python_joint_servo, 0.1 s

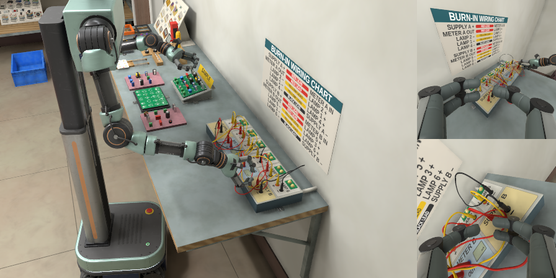R joints 4 19 75 37 -27 116, 617 -363 101, 81 7 -58, -37 -71 -60, 19, tips 0 -19 130, 12 17 130, -12 18 131. L joints -33 19 139 47 -39 58, 420 145 323, 78 -54 -33, -57 -82 0, 18, tips 0 18 129, 12 -17 130, -12 -17 130. Torso joints 870. Base. Camera 350 -1610 1197, 6 81 -59, 100 -8 0
right.servo_j([0.070, 0.334, 1.313, 0.646, -0.466, 2.018])
right.gripper.move(0.019)
right.move_thumb(0.000, -0.019, 0.130)
right.move_index(0.012, 0.017, 0.130)
right.move_middle(-0.012, 0.018, 0.131)
left.servo_j([-0.570, 0.337, 2.432, 0.826, -0.675, 1.017])
left.gripper.move(0.018)
left.move_thumb(0.000, 0.018, 0.129)
left.move_index(0.012, -0.017, 0.130)
left.move_middle(-0.012, -0.017, 0.130)
torso.move(0.870)
base.move(0.000, 0.000, 0.000)

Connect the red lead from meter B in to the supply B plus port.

right.servo_j([-0.075, 0.379, 1.574, 0.522, -0.546, 2.173])
right.move_thumb(0.000, -0.018, 0.130)
right.move_middle(-0.012, 0.017, 0.131)
left.servo_j([-0.571, 0.338, 2.433, 0.826, -0.673, 1.018])
